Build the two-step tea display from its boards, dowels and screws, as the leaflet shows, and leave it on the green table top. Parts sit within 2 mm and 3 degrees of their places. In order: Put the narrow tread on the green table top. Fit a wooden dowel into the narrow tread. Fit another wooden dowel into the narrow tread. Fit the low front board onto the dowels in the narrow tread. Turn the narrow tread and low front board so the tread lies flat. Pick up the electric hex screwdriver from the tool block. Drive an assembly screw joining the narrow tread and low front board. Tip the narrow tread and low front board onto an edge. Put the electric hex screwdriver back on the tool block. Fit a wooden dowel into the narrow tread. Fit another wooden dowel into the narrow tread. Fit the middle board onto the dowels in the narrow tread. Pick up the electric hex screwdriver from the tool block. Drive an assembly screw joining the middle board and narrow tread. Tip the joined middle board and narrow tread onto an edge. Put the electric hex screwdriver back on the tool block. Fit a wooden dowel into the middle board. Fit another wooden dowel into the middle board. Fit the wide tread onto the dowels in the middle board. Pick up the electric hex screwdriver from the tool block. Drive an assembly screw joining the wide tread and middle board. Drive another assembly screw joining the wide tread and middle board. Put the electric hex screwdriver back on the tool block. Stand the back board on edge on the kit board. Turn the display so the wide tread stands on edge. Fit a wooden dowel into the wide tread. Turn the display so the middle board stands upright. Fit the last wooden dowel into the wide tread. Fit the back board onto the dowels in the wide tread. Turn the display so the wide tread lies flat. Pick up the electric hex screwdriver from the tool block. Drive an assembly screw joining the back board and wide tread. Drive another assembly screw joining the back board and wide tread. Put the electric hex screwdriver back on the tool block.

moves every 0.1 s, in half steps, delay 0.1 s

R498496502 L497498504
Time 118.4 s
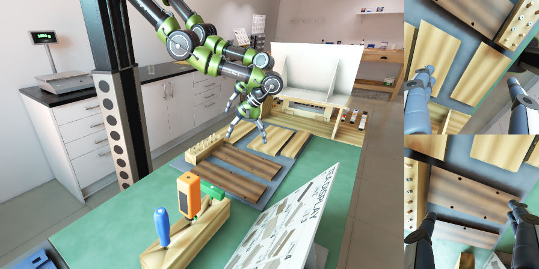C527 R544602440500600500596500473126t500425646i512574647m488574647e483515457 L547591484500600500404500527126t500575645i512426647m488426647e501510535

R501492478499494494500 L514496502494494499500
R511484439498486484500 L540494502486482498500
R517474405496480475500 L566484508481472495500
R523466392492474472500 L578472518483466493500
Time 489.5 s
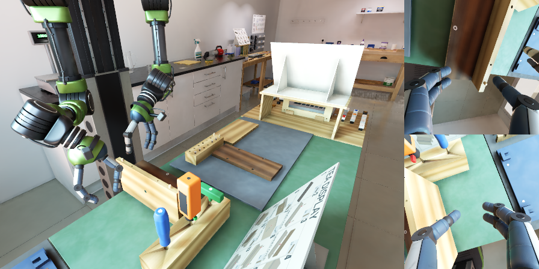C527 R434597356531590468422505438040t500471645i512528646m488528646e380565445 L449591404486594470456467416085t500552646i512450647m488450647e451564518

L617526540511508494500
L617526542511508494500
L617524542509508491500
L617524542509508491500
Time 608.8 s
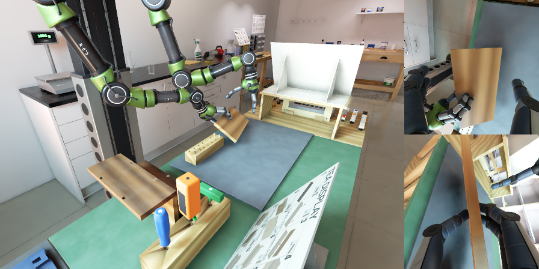C527 R532609507590540519543412479008t500489644i512514646m488514647e412558458 L551595528468594514579534450126t500582642i512419642m488419642e474562529

R467434414514516514500 L472470548i500511504m500511504
R472450391517522521500 L489488517496506497500t500493503
R478460379521524523500 L498498502t500494501i500503501m500503501
R484464382522526526500 Lt500495502i500504502m500504502
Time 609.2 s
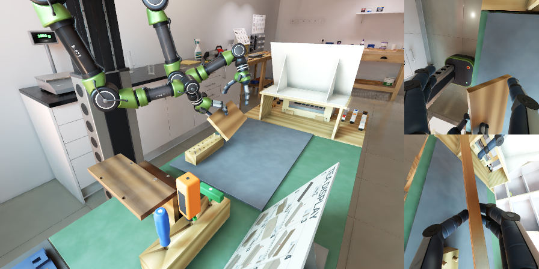C527 R526598492587548514550420467008t500489644i512514646m488514647e405561452 L546590536474596510576526441126t500575645i512429646m488429646e467563532

R488468391524526526500t500536474i500466479m500465478 Lt500486504i500512503m500512503
R495474402524526526500 Lt500496501i500505501m500504501
R504478410525526524500 Lt500489502i500509502m500509502
R513484415527526524500 Lt500506497i500494498m500494498
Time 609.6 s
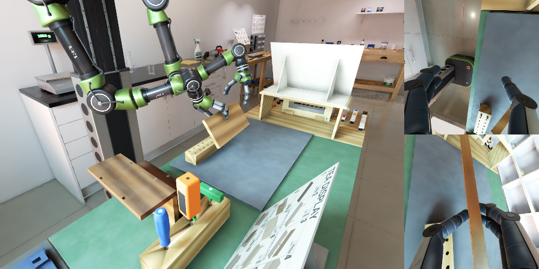C527 R524593473580560509555435448008t500489644i512514646m488514647e404562447 L546590536474596510576527441112t500565648i512436648m488436648e467563532

R518488420527526524500
R523492427527526524500
R525494431527526524500
R530498438529524523500
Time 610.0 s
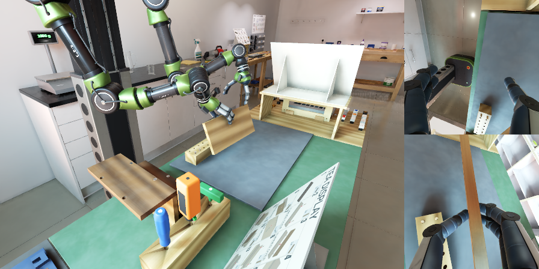C527 R528592459570570508554454429008t500489644i512514646m488514647e411560443 L546590536474596510576527441122t500570646i512431647m488431647e467563532

R537502445529524523500
R547510457531524521500
R557518468531524521500t500536475m500464478
R569528482531522521500
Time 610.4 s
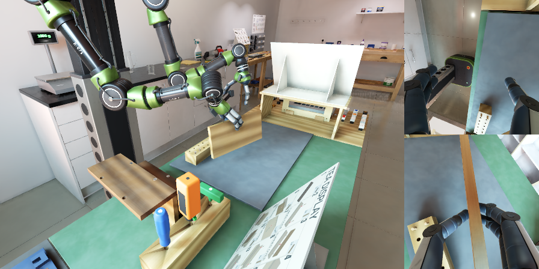C527 R535594449561578512547477415008t500489644i512514646m488514647e422555439 L546590536474596510576527441123t500571645i512431646m488430647e467563532

R583536497533522519500
R572532505526518514500
R542516506515510508500
hold
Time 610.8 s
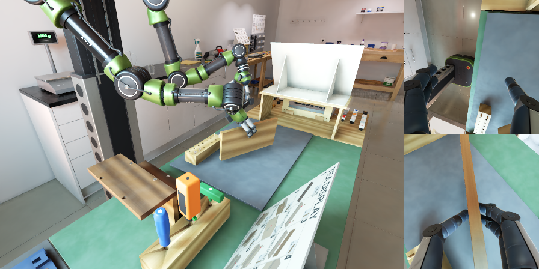C527 R550601449553582520537499407008t500489644i512514646m488514647e442542434 L547590536474596510576527441123t500571645i512431646m488430647e467563532

hold
R494494501500500498500
hold
hold
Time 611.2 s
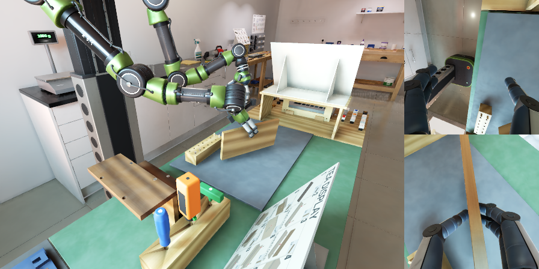C527 R550601449553582521537499407008t500489644i512514646m488514647e442542434 L546590536474596510576527441123t500571645i512431646m488430647e467563532

hold
hold
R496496499t500535476i500465478
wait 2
R496502501496502499500
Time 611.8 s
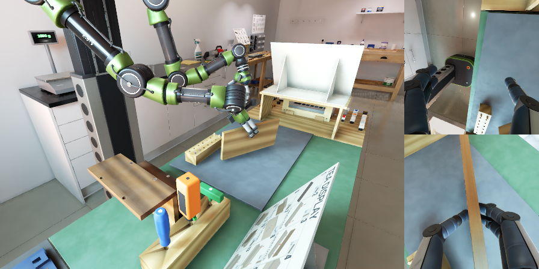C527 R550601449553582521537499407008t500489644i512514646m488514647e442542434 L546590536474596510576527441123t500571645i512431646m488430647e467563532

R495510503490506498500
R493516505486508498500
R493516507486508496500
R493512505
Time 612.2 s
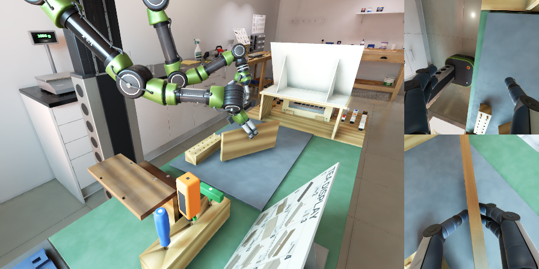C527 R550603449554583515534495406008t500489644i512514646m488514647e440543436 L546590536474596510576527441123t500571645i512431646m488430647e467563532

R496504501
R496500499498500500500
R496498499
hold
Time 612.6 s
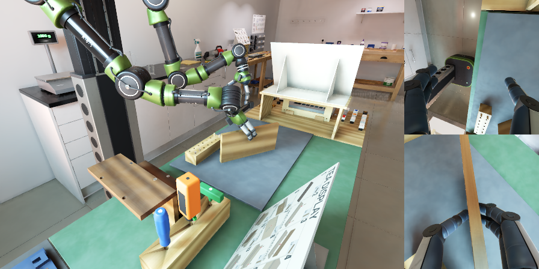C527 R550605450556582511532491406008t500489644i512514646m488514647e439544437 L546590536474596510576527441123t500571645i512431646m488430647e467563532

hold
R498498500t500519491i500481491m500480491 L501494482505514497500t500501500i500498500m500499500
Rt500499500i500499500m500499500 L503490464509528495500
Rt500499500i500501500m500501500 L506486450513540494500t500501500i500499500
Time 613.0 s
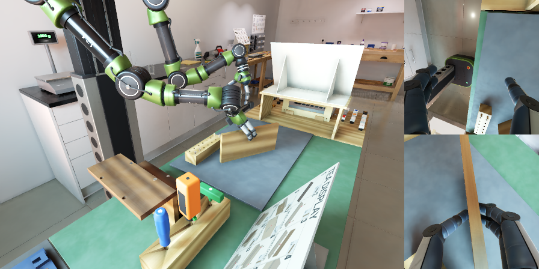C527 R550605450555583511532490406008t500489644i512514646m488514647e439544437 L547590535475596511575527440124t500571645i512430646m488430646e467563532

R496498499t500498500i500503500m500503500 L506486448513542492500
R496498499t500498500i500503500m500503500 L508486449513542492500
Rt500492500i500508499m500508499 L508486449513542492500
Rt500488501i500508500m500509500 L508486449513542494500
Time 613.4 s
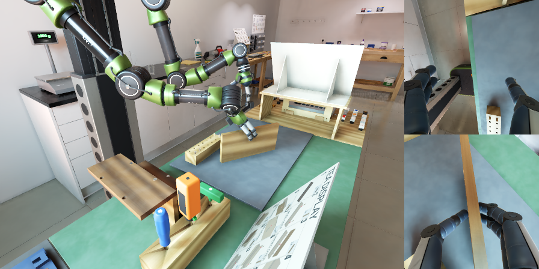C527 R550605450555583511532490406015t500485644i512517647m488517647e439544437 L548588527484596525559530425126t500572645i512429646m488429646e467563529

R492492499t500491501m500507500 L508486447513542494500
R474466496 L508486447513540494500
R455436491 L510484445511540494500
R439418487t500499500 L510484445513540494500
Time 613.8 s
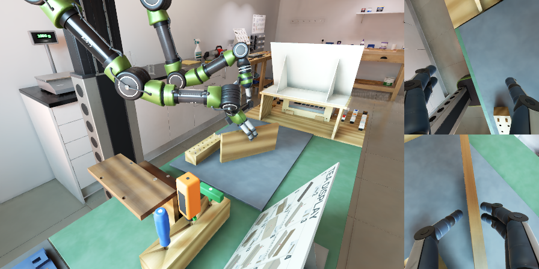C527 R549603450555583511532490406033t500475645i512524646m488525647e438545437 L551586517495593536539535415126t500572645i512429646m488429646e469563527

R435414478498498498500t500501500m500499500 L510484445513542494500
R435430452494494489500t500505499i500497499m500496499 L511486443513542494500
R435448421489488482500t500501500i500499500m500499500 L513486443513542494500
R435464399486484476500 L513486441513542496500
